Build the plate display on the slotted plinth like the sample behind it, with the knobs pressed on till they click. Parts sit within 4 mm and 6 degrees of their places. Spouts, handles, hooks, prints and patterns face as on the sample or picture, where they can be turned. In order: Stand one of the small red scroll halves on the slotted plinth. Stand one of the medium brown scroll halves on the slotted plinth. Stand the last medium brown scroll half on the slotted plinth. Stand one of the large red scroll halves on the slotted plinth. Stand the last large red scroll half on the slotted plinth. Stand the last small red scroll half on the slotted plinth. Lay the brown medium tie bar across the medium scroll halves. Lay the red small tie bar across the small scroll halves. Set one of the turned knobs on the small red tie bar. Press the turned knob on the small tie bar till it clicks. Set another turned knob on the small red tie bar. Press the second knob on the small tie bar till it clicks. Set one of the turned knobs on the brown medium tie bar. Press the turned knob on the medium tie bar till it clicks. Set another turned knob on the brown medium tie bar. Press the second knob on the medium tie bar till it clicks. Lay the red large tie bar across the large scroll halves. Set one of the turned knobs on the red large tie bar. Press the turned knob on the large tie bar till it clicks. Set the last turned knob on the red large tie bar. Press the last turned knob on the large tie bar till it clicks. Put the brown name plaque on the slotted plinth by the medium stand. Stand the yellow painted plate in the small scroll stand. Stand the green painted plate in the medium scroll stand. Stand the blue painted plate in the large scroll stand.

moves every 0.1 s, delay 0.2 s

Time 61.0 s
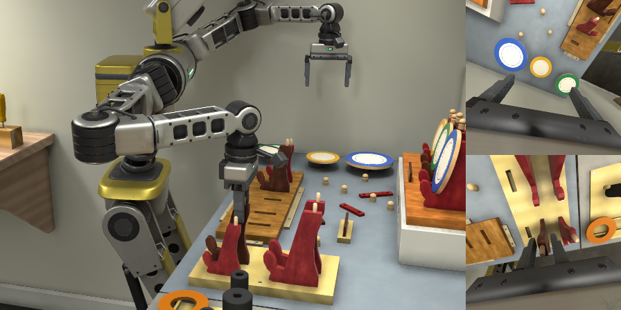C518 R502627533500600500475500403029e436574505 L571589698500600500400500505110e509538735

hold
R500499501e499504500
R500492501
R501484501
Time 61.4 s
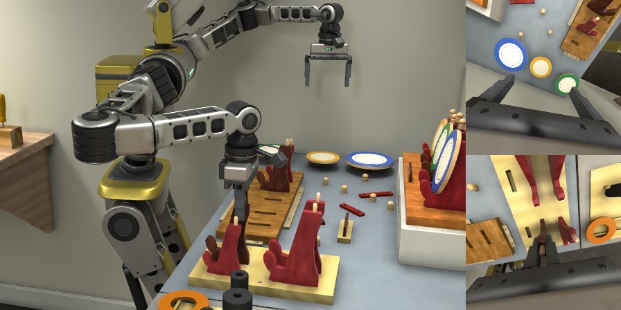C518 R502627533500600500475500403011e436574505 L571589698500600500400500505110e509539735

R503482507
R507483516
R513484528
R518484539
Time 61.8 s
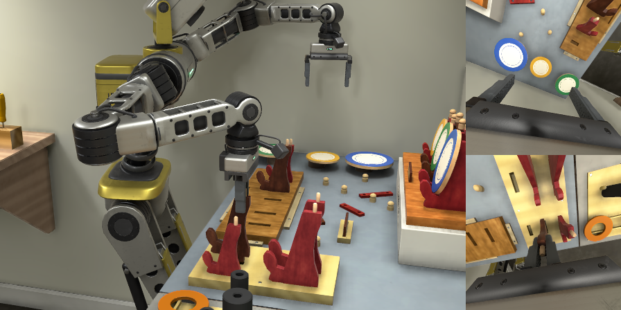C518 R503622535500600500475500403011e438574505 L571589698500600500400500505110e509538735

R520485545
R521487547
R520489547e555466510
R519490547
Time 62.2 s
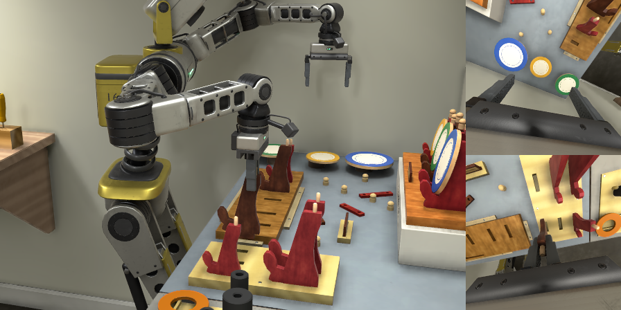C518 R510615550500600499475499403011e456564503 L571589698500600500400500505110e509538735

R518492548
R517495550
R515499550
R513503550
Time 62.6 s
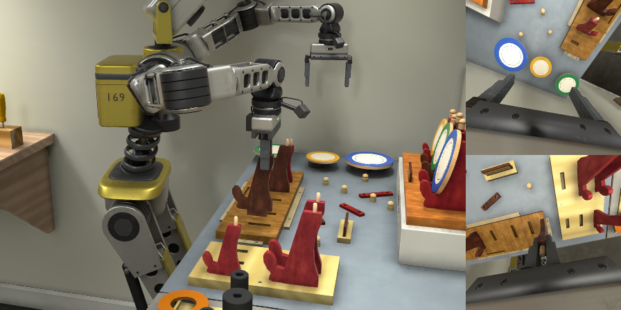C518 R518610571500600499475499403011e480551510 L571589698500600500400500505110e509538735

R512505550e543487538
R512507551e540489542
R512508551
R512510550
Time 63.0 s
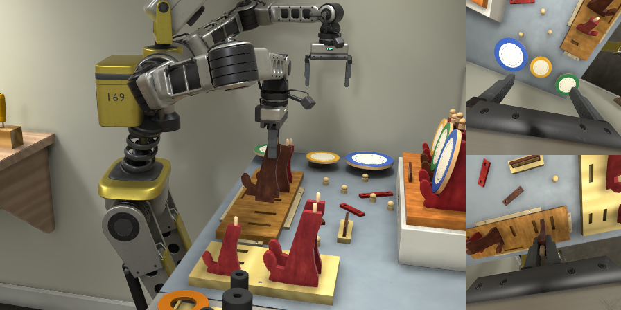C518 R523611592500600499475499403011e501543526 L571589698500600500400500505110e509538735

R511511545
R510512540
R507512528
R505511517
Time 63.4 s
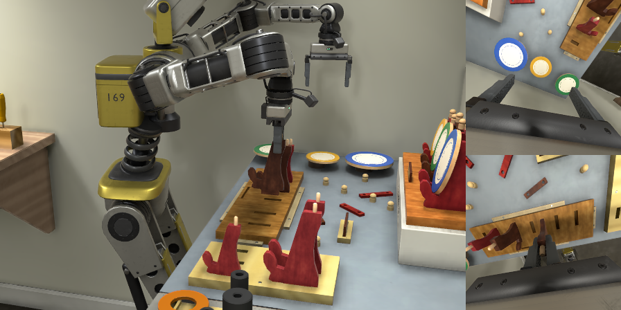C518 R528615614500600499475499403011e515543545 L571589698500600500400500505110e509539735

R503508507
R501505502
R500503500
hold
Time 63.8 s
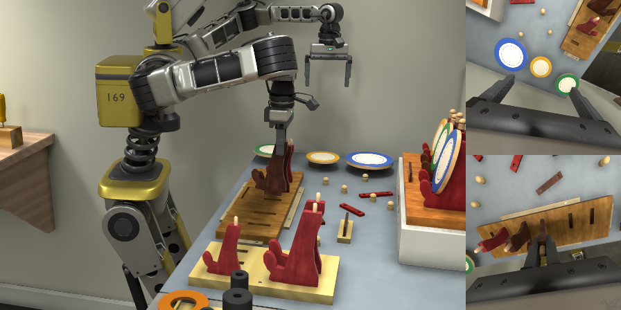C518 R530620623500600500475500403011e520545554 L571589698500600500400500505110e509539735

hold
R500500500
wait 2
R500505500
R499509500
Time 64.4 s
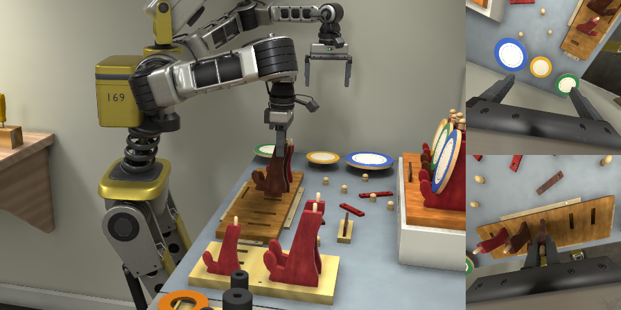C518 R530621623500600500475500403011e520546554 L571589698500600500400500505110e509539735

R500510500
R500510500
R500511499
R500512499
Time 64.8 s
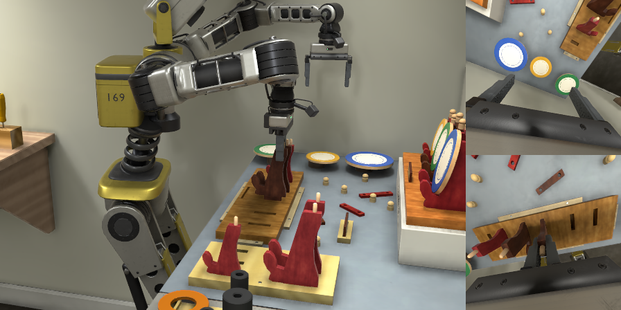C518 R530624623500600500475500403011e520547555 L571589698500600500400500505110e509539735

R500511500
hold
hold
hold
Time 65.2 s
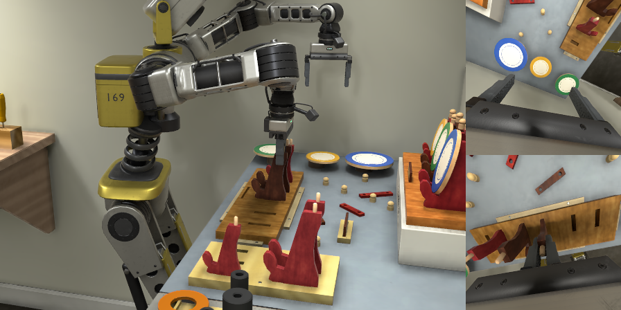C518 R530627623500600500475500403011e521549555 L571589698500600500400500505110e509539735

R500505499500500500512
hold
R500504500
hold
R500493500
